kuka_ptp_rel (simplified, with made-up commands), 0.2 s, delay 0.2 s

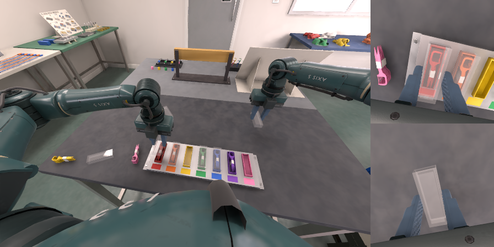R joints 97 25 -110 63 -76 78 32, 587 -191 78, -1 0 -100, 7 -100 0, 30. L joints 74 50 -80 123 -100 94 75, 370 177 70, 0 1 -100, 6 -100 -1, 30. Torso joints 389. Base. Head 13 46. Camera 108 18 468, 68 16 -72, 22 -97 0

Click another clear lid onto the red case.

R: PTP_REL {A1 -0.02, A2 -0.02, A3 0.00, A4 -0.05, A5 0.01, A6 0.00, A7 -0.03}
R: GRIP(20.7)
L: PTP_REL {A1 -0.02, A2 -0.07, A3 -0.04, A4 -0.04, A5 -0.04, A6 -0.02, A7 0.03}
L: GRIP(20.7)
